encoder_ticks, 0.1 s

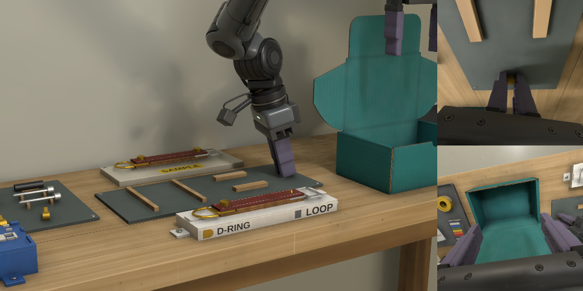R joints -5 7 -52 110 2 -102 50, 253 20 237, 0 0 -100, 0 100 0, 94. L joints 17 21 -37 52 -53 -33 -33, 377 201 15, -7 -25 -97, 96 -27 0, 14. Torso joints 756. Base. Camera -568 900 358, 83 -49 -25, -51 -86 0
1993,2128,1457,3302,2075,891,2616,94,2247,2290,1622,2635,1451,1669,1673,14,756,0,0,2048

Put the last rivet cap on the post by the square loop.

1993,2127,1457,3301,2075,891,2616,94,2239,2301,1629,2668,1433,1657,1694,0,756,0,0,2048
